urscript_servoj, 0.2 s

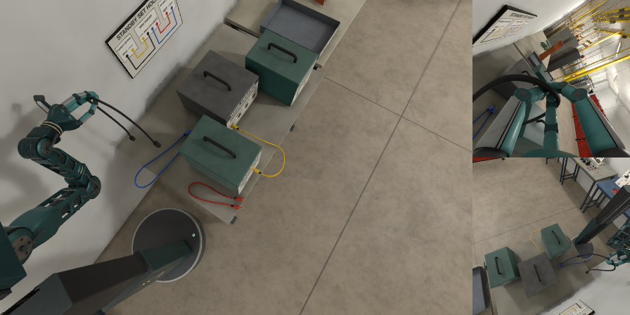R joints 40 30 141 0 -106 71, 398 -387 1381, 20 -97 -14, -83 -25 50, 0, tips 0 -6 154, 6 3 154, -5 3 155. Torso joints 838. Base. Camera -278 -508 2102, 24 -16 -96, -64 -77 -3
servoj([0.7034, 0.5303, 2.4553, 0.0005, -1.8565, 1.2390])
rq_move(255)
set_thumb([0.000, -0.006, 0.154])
set_index([0.006, 0.003, 0.154])
set_middle([-0.005, 0.003, 0.155])
set_torso([0.838])
set_base([0.000, 0.000, 0.0000])

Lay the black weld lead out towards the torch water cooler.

servoj([0.7029, 0.5312, 2.4564, -0.0007, -1.8589, 1.2374])
rq_move(165)
set_thumb([0.000, 0.027, 0.130])
set_index([-0.031, -0.018, 0.117])
set_middle([0.034, -0.019, 0.115])
set_base([0.000, 0.000, 0.0004])
